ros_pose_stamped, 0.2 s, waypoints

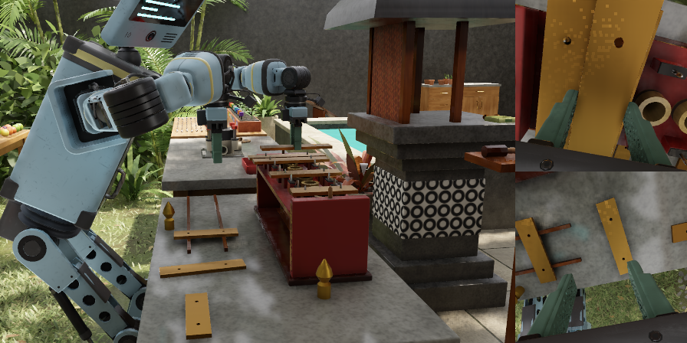R 345 -303 281, 0 0 -100, 0 -100 0, 54. L 613 18 248, 0 -1 -100, 0 -100 1, 48. Base. Camera 275 -1508 506, 14 97 -22, 99 -14 -1
right_pose: {position: {x: 0.3454, y: -0.3031, z: 0.2810}, orientation: {x: -1.000, y: 0.002, z: 0.000, w: 0.001}}
right_gripper: {position: 0.0537}
left_pose: {position: {x: 0.6133, y: 0.0184, z: 0.2478}, orientation: {x: 1.000, y: 0.001, z: 0.002, w: 0.003}}
left_gripper: {position: 0.0477}
base: {forward: 0.0000, left: 0.0000, turn_left: 0.000}

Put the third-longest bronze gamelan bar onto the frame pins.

right_pose: {position: {x: 0.3442, y: -0.3061, z: 0.2802}, orientation: {x: -1.000, y: 0.002, z: -0.001, w: 0.002}}
left_pose: {position: {x: 0.6118, y: 0.0149, z: 0.2512}, orientation: {x: 1.000, y: 0.001, z: 0.003, w: 0.001}}
left_gripper: {position: 0.0377}
base: {forward: -0.0058, left: -0.0221, turn_left: 0.000}
